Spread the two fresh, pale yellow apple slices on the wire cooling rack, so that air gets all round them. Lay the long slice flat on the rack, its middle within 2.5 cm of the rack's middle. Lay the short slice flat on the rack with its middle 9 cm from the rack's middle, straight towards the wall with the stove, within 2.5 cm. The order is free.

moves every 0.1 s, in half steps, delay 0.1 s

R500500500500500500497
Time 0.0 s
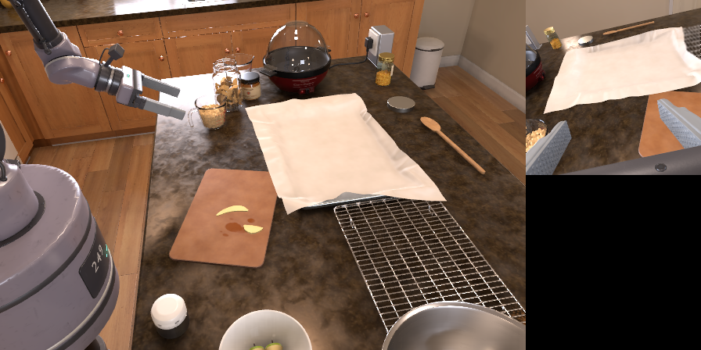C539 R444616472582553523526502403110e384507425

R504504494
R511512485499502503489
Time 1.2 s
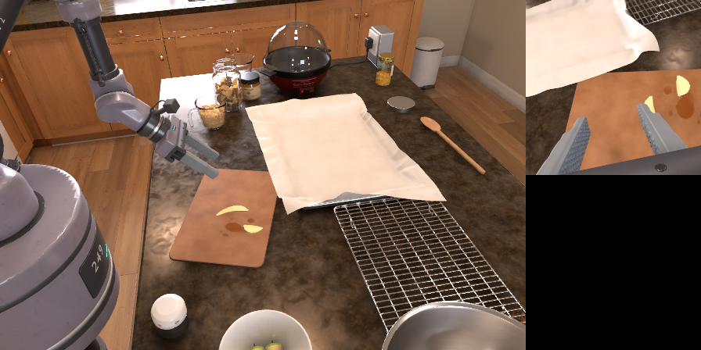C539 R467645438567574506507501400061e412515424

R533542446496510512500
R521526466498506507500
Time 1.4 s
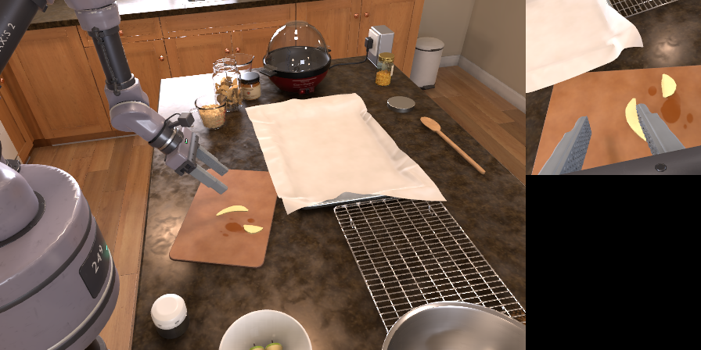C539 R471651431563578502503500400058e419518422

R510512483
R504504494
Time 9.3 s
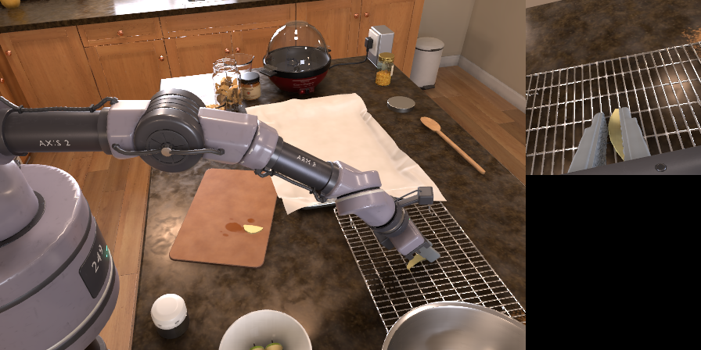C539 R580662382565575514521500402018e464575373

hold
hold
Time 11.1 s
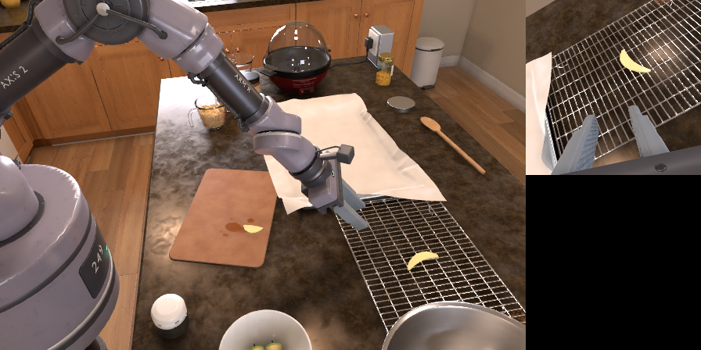C539 R542645393561579504489513401040e451530383

R395504529500516504500
R391504528497516503500
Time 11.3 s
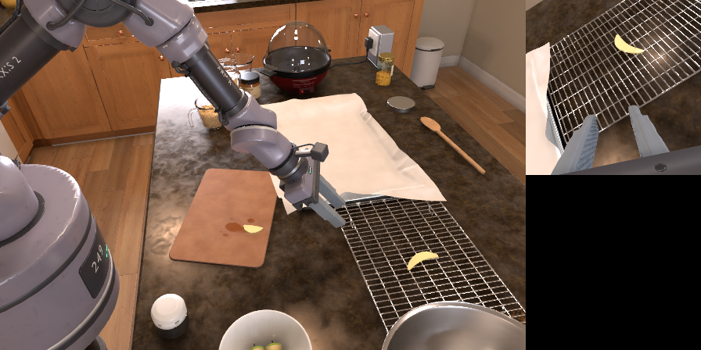C539 R531645396560580501484513402040e447526385

R393506527496512501500
R393506529496510500500
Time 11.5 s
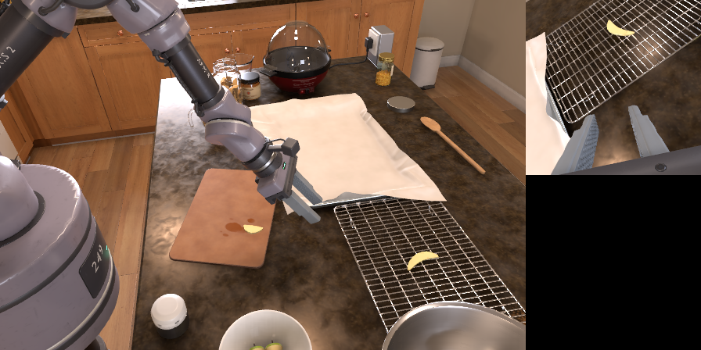C539 R519645399560580497478513403040e443521390

R398516530492508501500
R402528530490506502500
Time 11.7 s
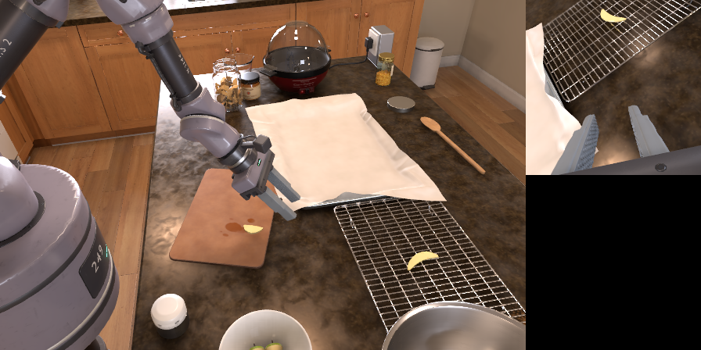C539 R508645403561579494475511404040e439518395

R413542526491504504500
R427550522489500504500
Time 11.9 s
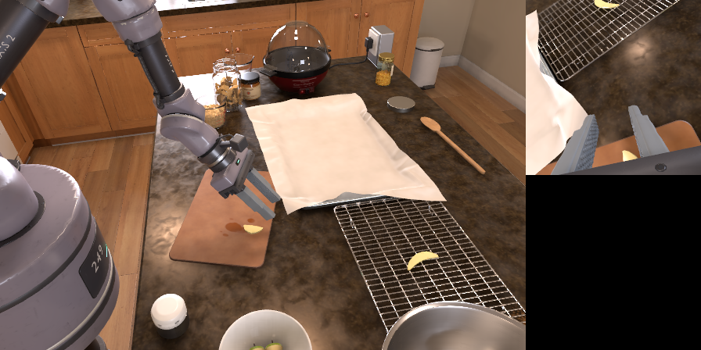C539 R497649406560579489473507404040e436518401

R445546518490498502500
R464532512494500502500
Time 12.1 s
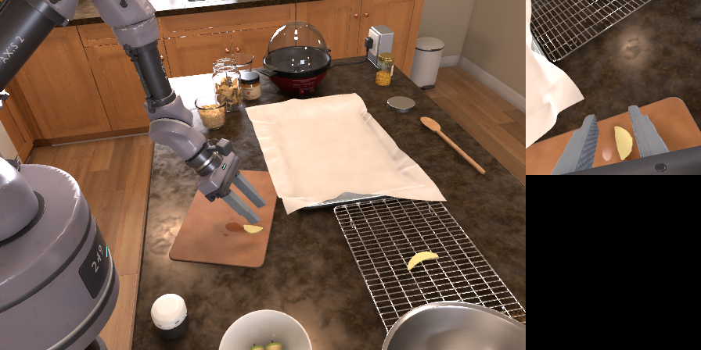C539 R490655408560579486474503404040e436521407

R481516505496500501500
hold
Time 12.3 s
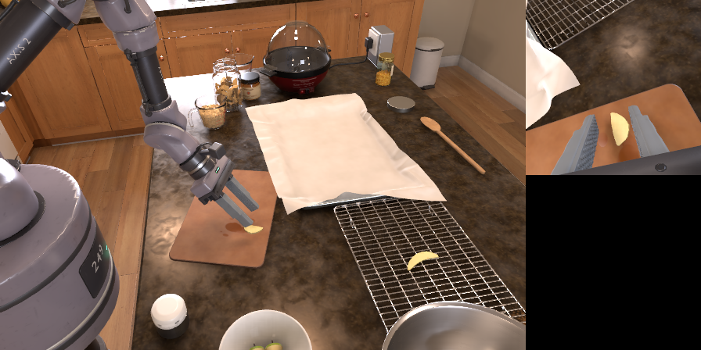C539 R487657409559579485474501404040e436524412

R498502501
hold
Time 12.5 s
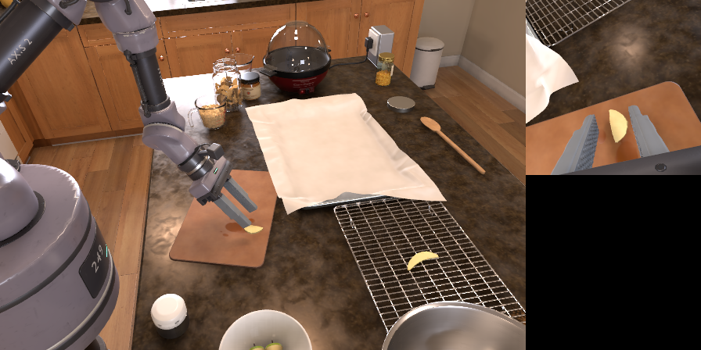C539 R486658409559579484474501403040e435525413

R500500500500500500497
R506504500500500500496
R514514497
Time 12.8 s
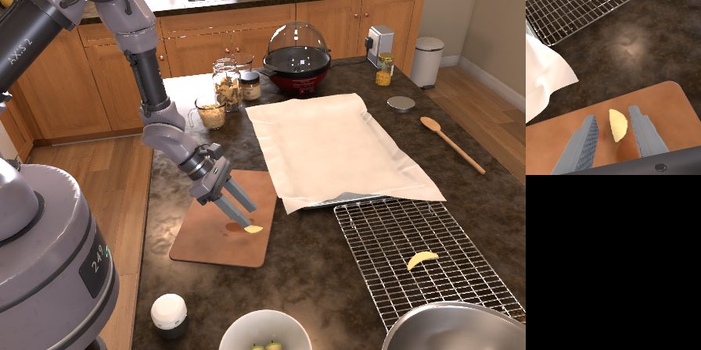C539 R486658409559579484474501403040e435525413

R519524495501498502500
R521532494501498502497
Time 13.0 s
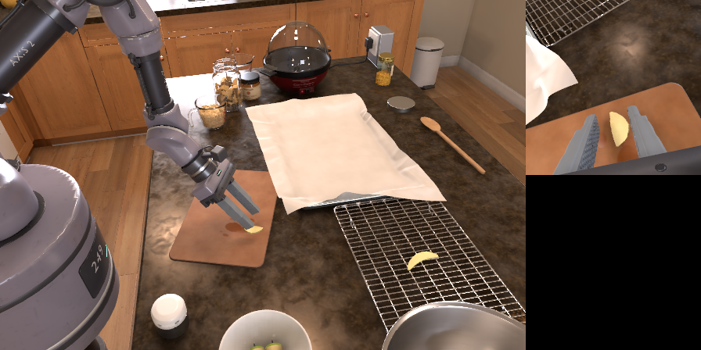C539 R488660409559579484474500403036e437527413

R516528498500498500500
R508518499
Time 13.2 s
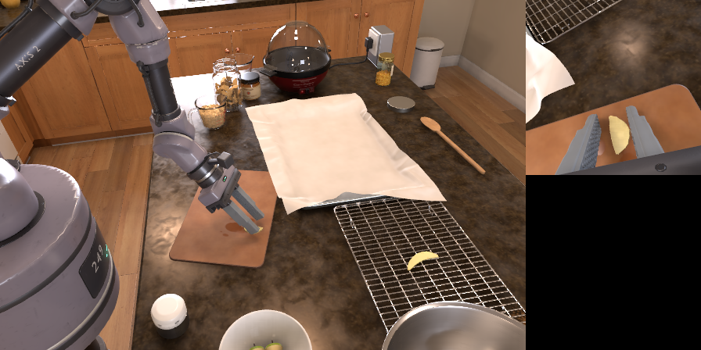C539 R490664408559580485475500403034e440530412

R502510499
hold
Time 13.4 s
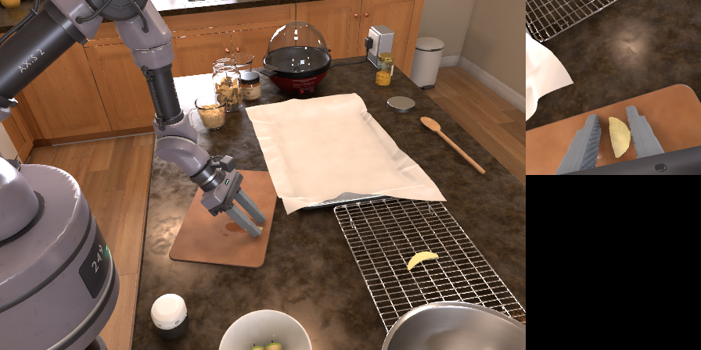C539 R491665408559579485475500403034e441532412

hold
R498502501500500500497
hold
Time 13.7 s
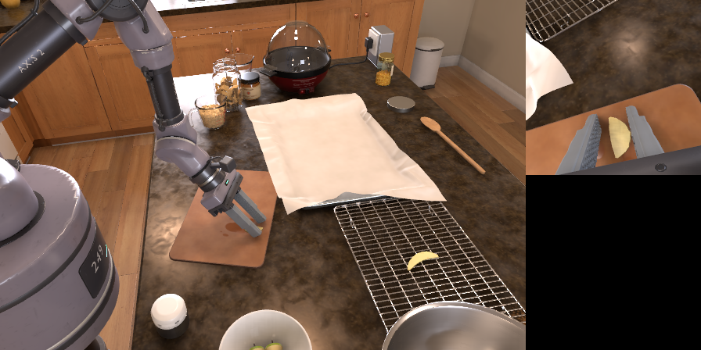C539 R491665408559579485475500403034e441532412

hold
hold
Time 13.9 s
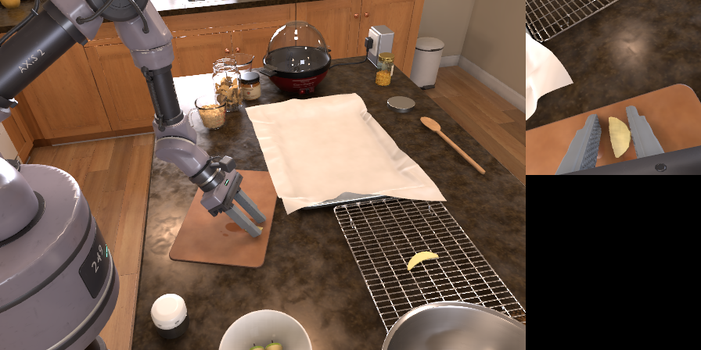C539 R491665408559579485475500403034e441532412

R500502500
R500502500500500500497
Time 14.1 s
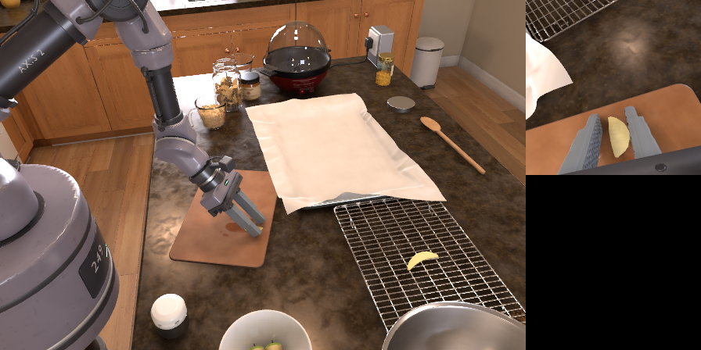C539 R491665408559579485475500403031e441532412

hold
R500502500501500502497
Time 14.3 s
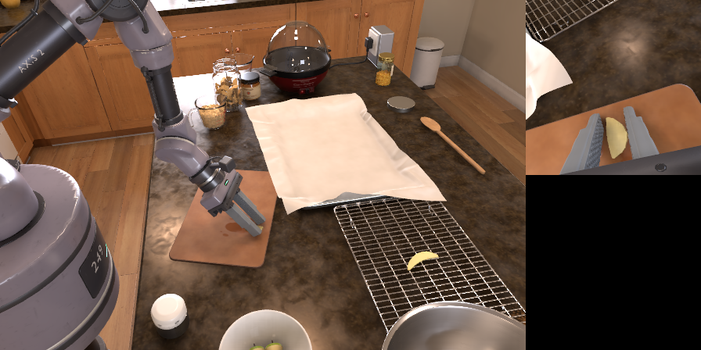C539 R491665408559579485475500403028e441532412

hold
R501502502500500500497
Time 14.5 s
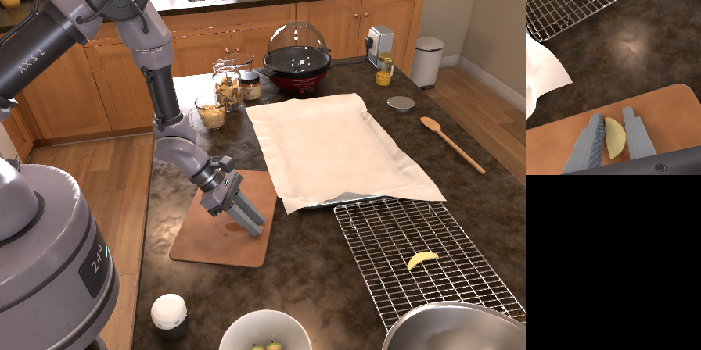C539 R491665408559579485475500403025e441532412

hold
R501502502500500500497
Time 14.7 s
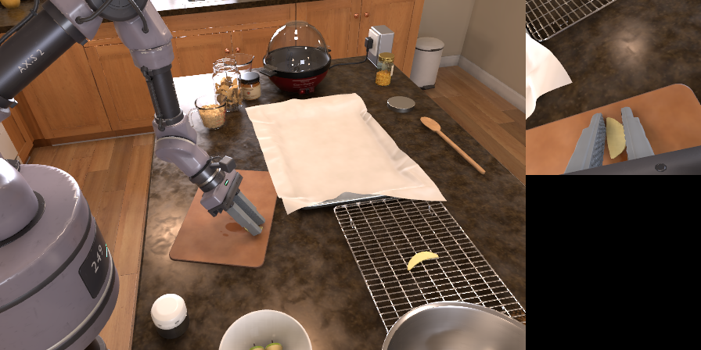C539 R491665408559579485475500403022e441532412

hold
hold
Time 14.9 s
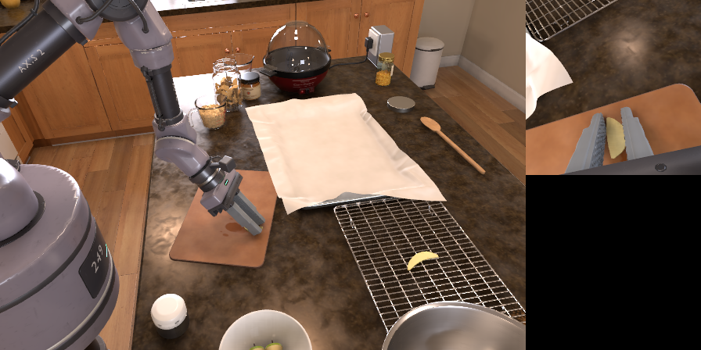C539 R491665408559579485475500403021e441532412

R500500500
R500492500500500500497
R502480499
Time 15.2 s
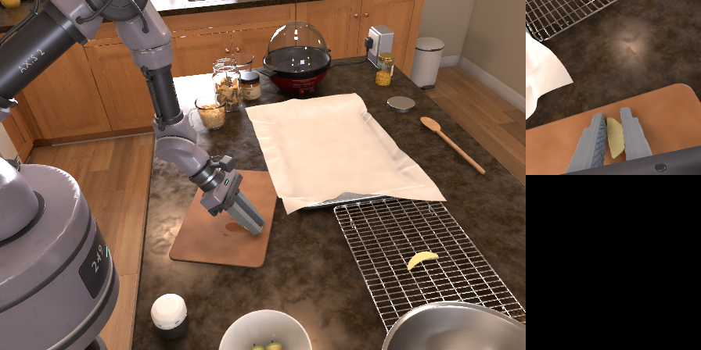C539 R491665408559579485475500403020e441532412

R499466498
R500460500
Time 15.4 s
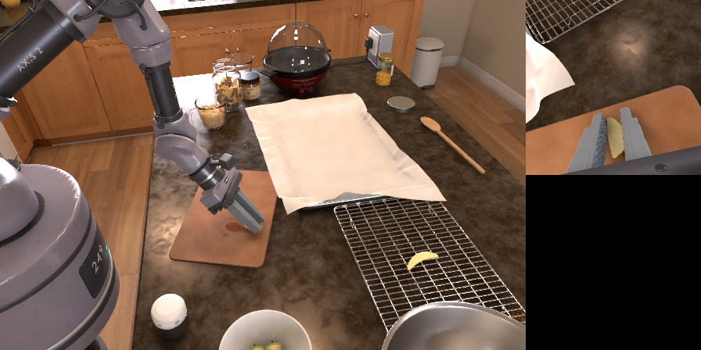C539 R491663408559579485475500403019e440530412

R500474500
hold
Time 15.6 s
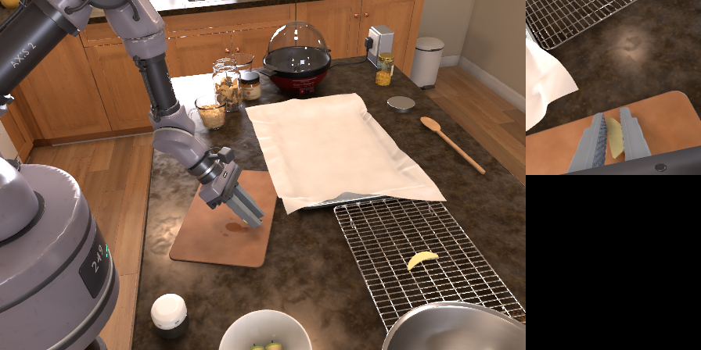C539 R491658408559579485475500403019e438526410

hold
hold
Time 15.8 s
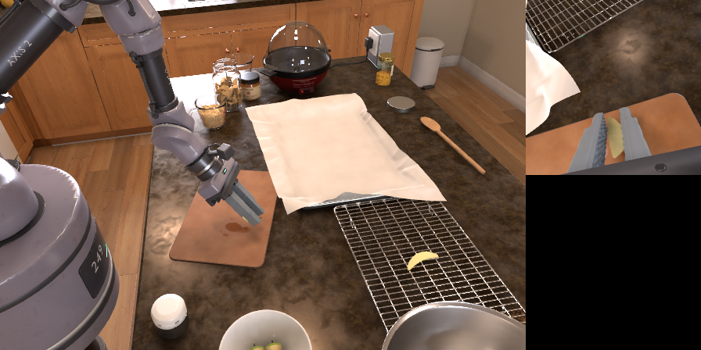C539 R491658408559579485475500403019e437525410

R507488497
R516474492
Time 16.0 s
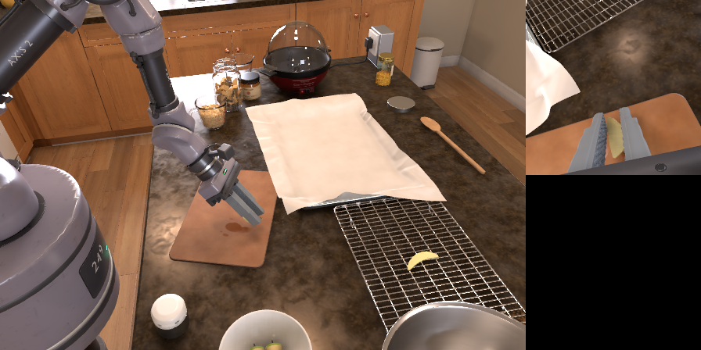C539 R491658408559579485475500403019e437525410

R530460484
R547450477499502498500
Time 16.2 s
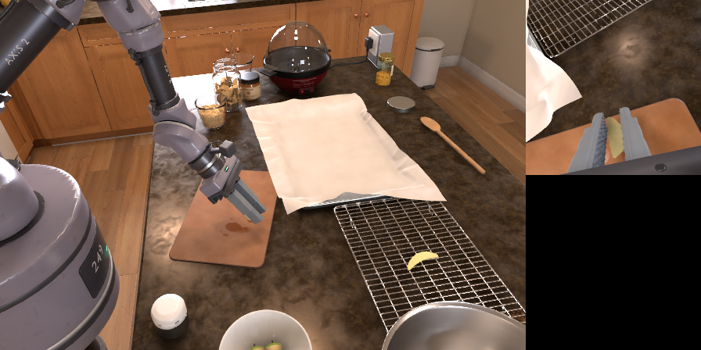C539 R493655407559579485475500403019e437523408

R565456468499504498500
R577470461499504498500
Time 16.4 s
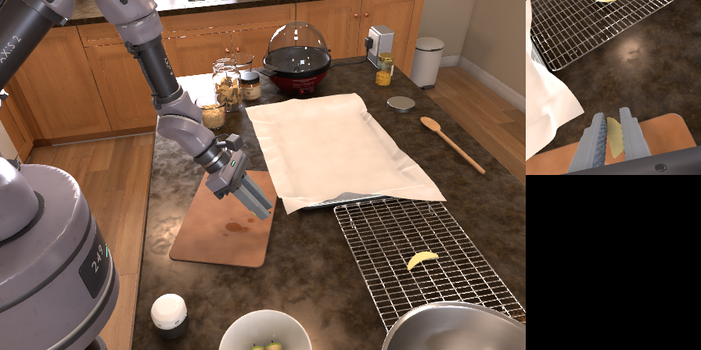C539 R498649405559579484475500403019e436519404

R586484457
R592494455499502498500
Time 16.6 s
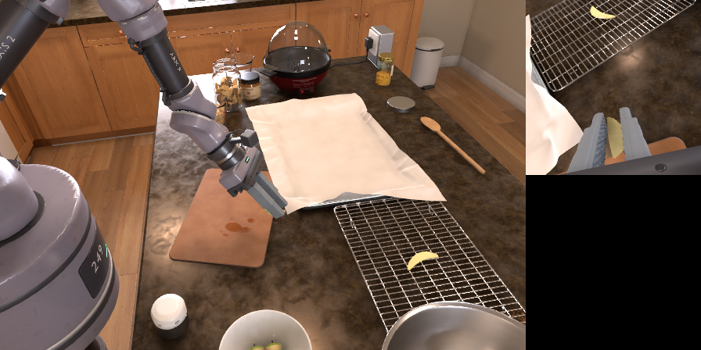C539 R506646400559579483473500404019e437519399

R593498453499504496500
R593500453499504496500
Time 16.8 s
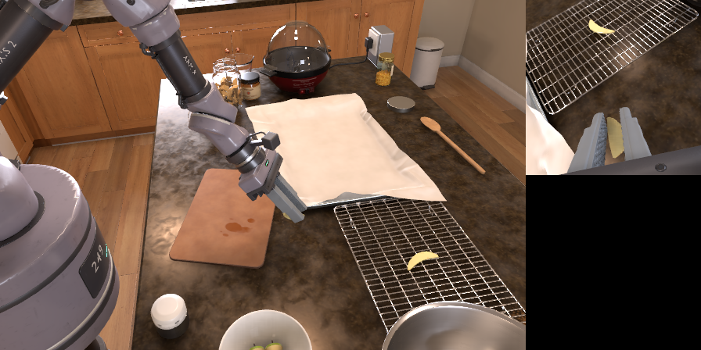C539 R516645395559579483473500404019e441521395

R592500455500504496500
R590504456
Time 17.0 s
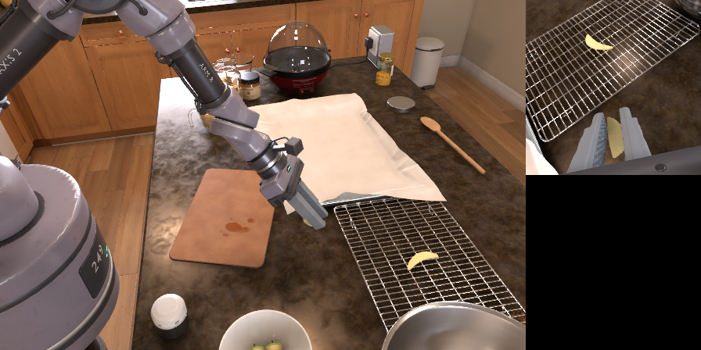C539 R527645390560578482471500404019e445524391

R586516457499502496500
R582532461499502496500
